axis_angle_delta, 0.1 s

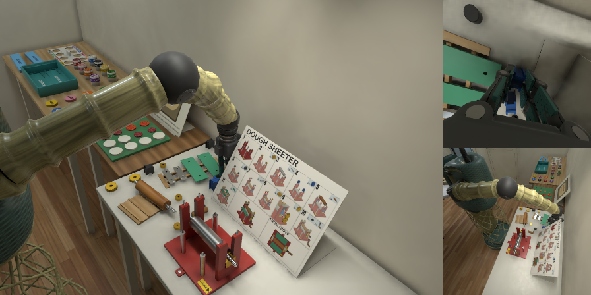R 839 59 46, 1 -9 -100, 16 -98 9, 23. Base. Camera 342 -882 913, 36 73 -58, 91 -42 3

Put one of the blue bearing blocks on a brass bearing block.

position: 0.0 0.0 0.0; rotation: -0.29 -0.96 0.03 0.1; gripper: 1.0
base: 0.0 0.0 0.0
